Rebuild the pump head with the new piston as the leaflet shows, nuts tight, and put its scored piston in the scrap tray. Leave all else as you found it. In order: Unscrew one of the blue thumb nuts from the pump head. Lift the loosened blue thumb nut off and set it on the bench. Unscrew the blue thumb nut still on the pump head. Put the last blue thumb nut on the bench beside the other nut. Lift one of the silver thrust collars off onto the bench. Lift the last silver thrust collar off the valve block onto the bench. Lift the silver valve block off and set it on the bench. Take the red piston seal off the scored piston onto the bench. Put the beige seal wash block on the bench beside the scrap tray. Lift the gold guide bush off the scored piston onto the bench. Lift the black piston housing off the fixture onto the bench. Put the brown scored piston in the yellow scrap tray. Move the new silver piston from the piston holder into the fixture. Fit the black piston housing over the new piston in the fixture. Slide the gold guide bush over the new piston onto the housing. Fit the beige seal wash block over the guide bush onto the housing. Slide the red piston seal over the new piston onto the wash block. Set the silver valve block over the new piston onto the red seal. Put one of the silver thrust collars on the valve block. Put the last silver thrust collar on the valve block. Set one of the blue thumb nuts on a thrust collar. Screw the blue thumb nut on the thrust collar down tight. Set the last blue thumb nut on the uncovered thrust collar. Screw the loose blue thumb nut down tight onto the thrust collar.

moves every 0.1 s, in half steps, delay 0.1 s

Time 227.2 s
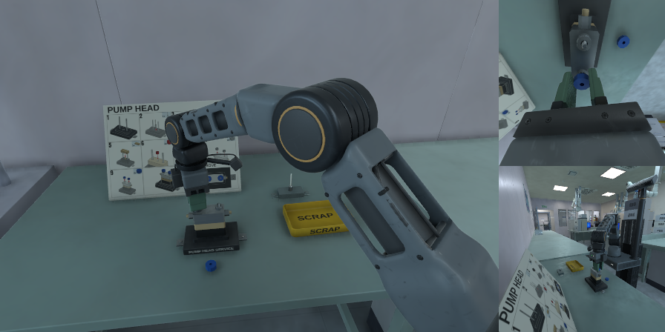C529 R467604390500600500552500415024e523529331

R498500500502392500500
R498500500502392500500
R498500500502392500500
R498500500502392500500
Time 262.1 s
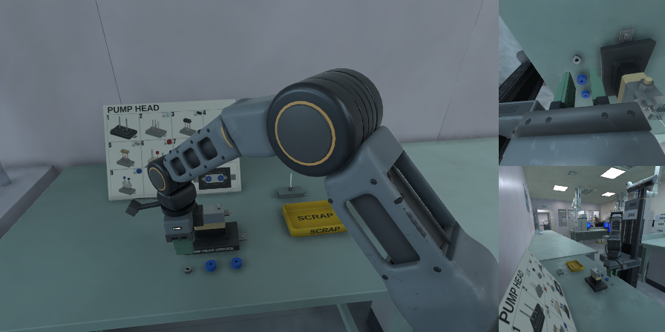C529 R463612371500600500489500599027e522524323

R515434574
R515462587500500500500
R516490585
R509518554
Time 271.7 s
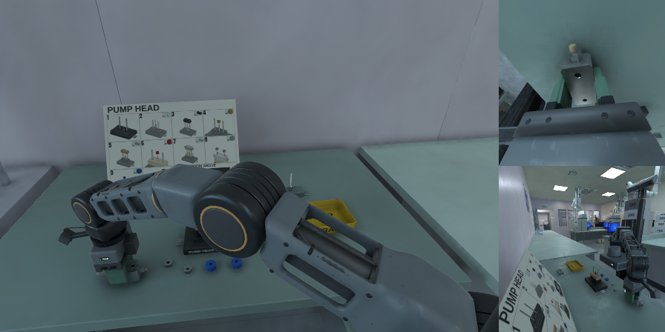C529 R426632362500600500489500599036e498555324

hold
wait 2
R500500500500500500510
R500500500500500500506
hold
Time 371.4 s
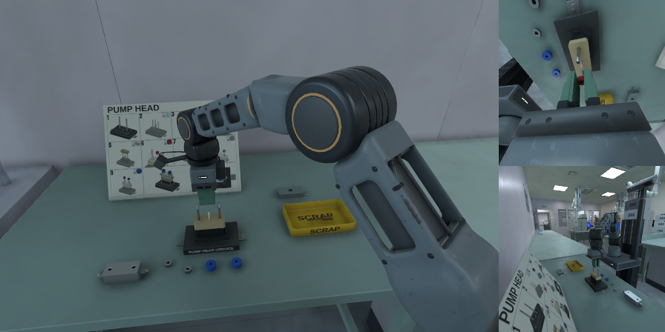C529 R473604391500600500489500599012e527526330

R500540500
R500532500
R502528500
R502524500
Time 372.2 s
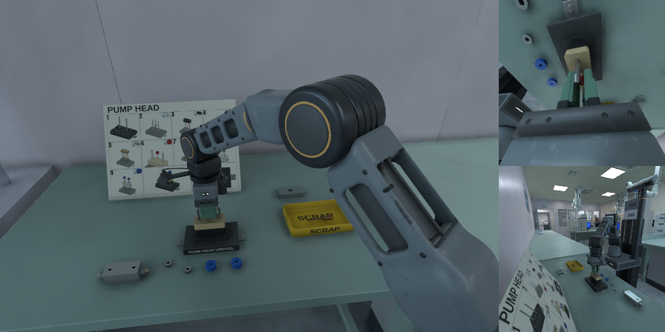C529 R473614391499600501489499599012e525529333

R502536498
R500532500
R500528500
hold
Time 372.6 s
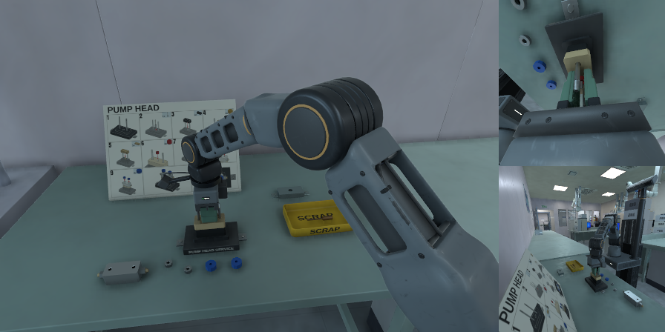C529 R474616391499600501489499599012e524530333

hold
R500522500
R500516500
R500508500
R500502500498500500510
R500502500498500500507
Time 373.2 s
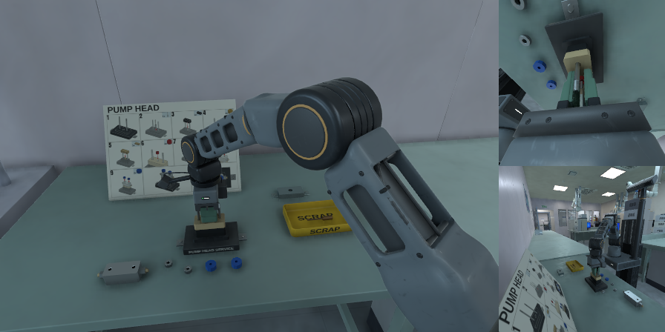C529 R473616391500600500489500599012e525530333

hold
hold
hold
R502500498
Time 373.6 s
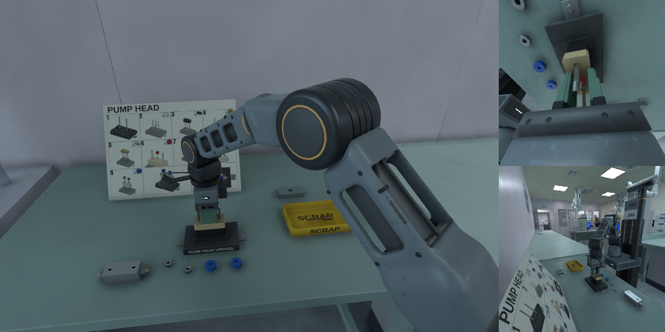C529 R473616391500600500489500599019e524530333

hold
hold
hold
hold
R500476500
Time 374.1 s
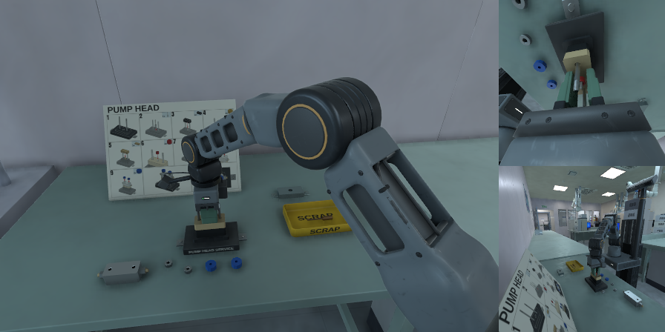C529 R474616391500600500489500599019e525530333

R500452500
R500438500
R494440497500500500530
R470452482
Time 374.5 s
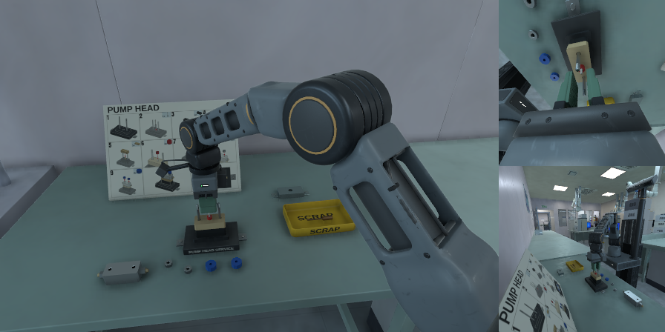C529 R473604391500600500489500599019e527526331

R444468465
R427486455
R419498452
R418508449
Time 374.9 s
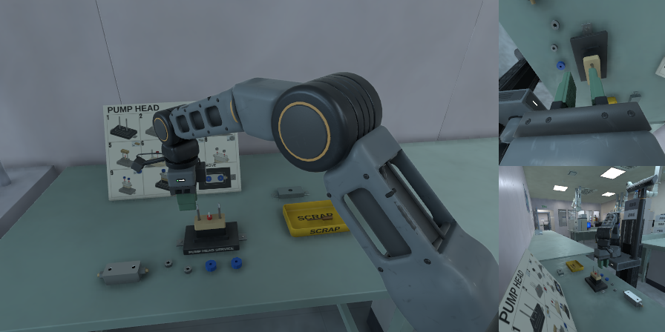C529 R459600382500600500489500599034e520528327

R416514447
R420522450
R421528452
R425540454
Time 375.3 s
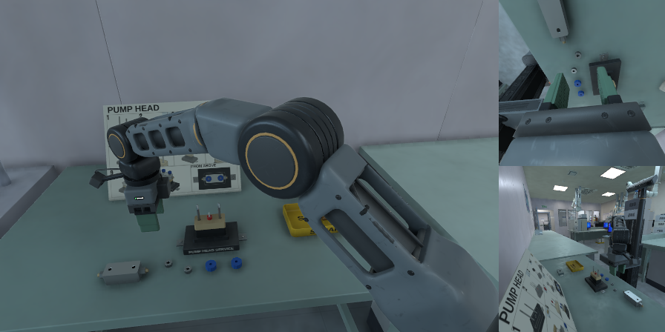C529 R441604371500600500489500599049e510536325

R429550457
R440562464
R455570472
R474564483
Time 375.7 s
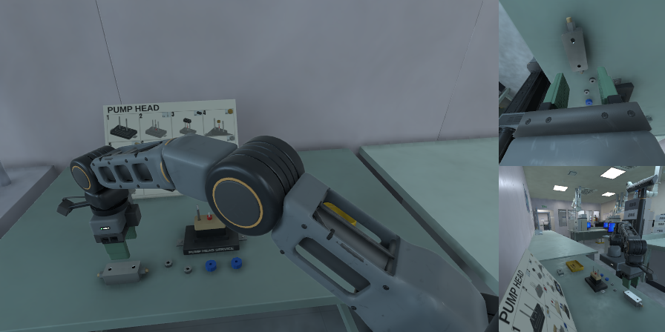C529 R428617363500600500489500599049e501548323

R489548493
R498524500
R500508500
R500500500
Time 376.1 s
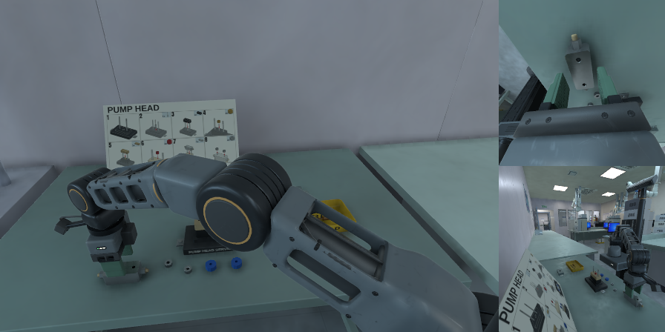C529 R427624362500600500489500599049e499551323

hold
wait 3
R500518500
R500536500
R500542500
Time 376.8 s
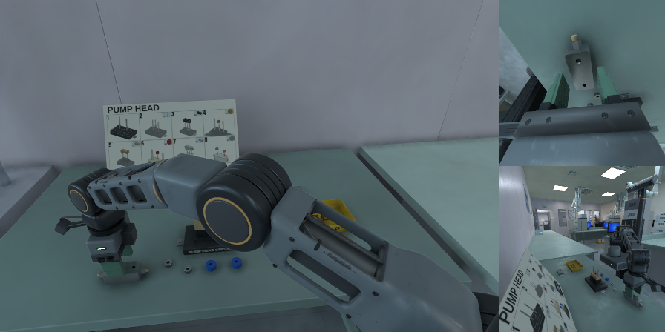C529 R427626362500600500489500599049e498553324

R498532500
R500520500
hold
hold
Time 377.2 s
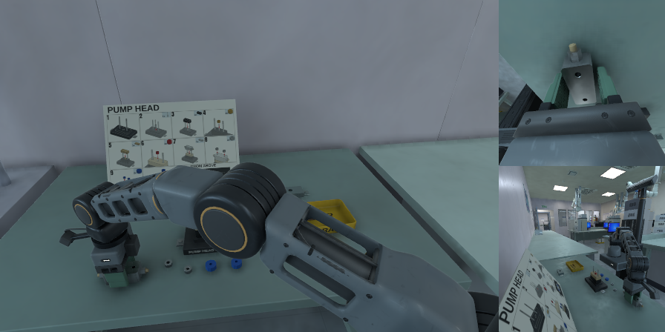C529 R426632362500600500489500599049e498555324

R500498500500500500460
R500498500500500500460
R500500500500500500460
hold
R500500500500500500460
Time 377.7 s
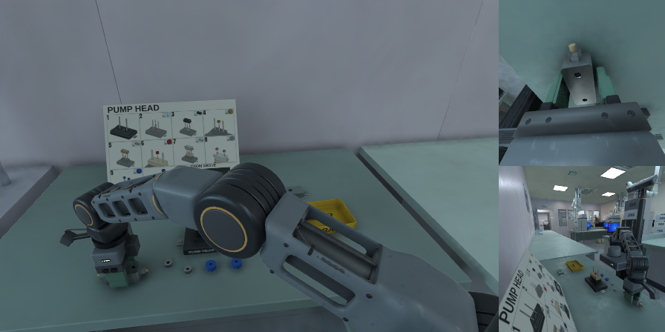C529 R426632362500600500489500599037e498555324

hold
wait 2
R500492500
R502478500
R505448505
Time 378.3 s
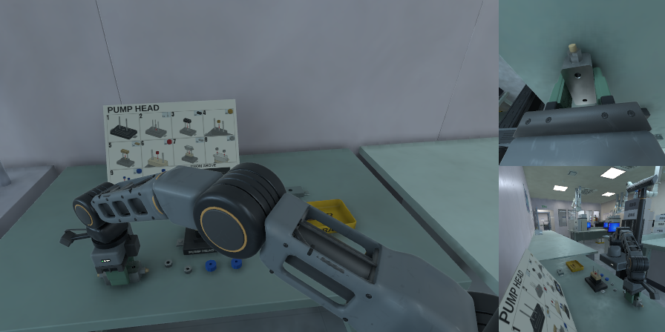C529 R427631362500600500489500599036e498555324

R515420510
R532406518
R547410528
R562424538
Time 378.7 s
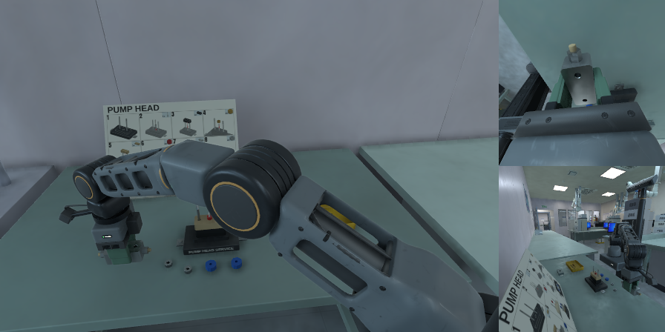C529 R433614366500600500489500599036e504543324

R571440543
R579450548
R582460551
R586468551
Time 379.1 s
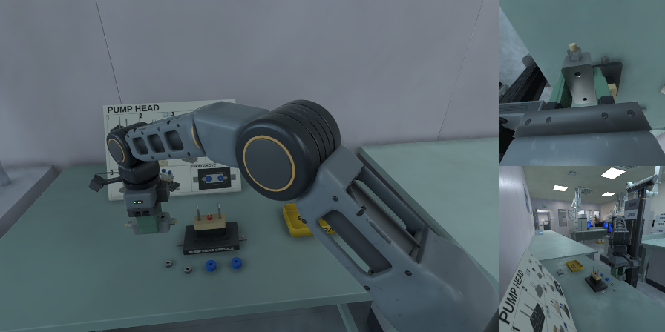C529 R449603376500600500489500599036e515532326

R586476551
R586484553
R582492551
R565498540
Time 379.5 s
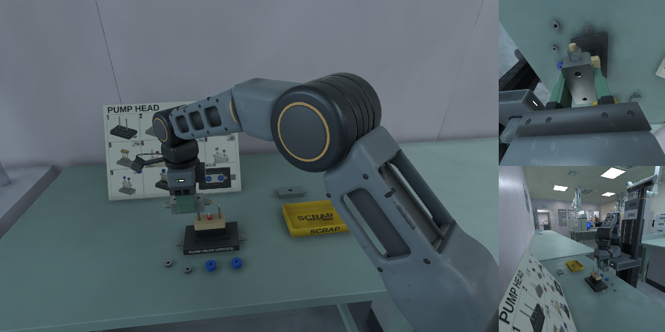C529 R467600387500600500489500599036e525526329

R545500526
R523500513
hold
hold
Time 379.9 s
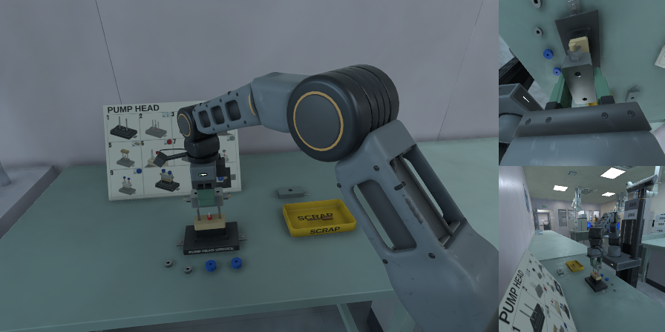C529 R474601391500600500489500599036e527525330

hold
R500506500
R500516500
R500526500
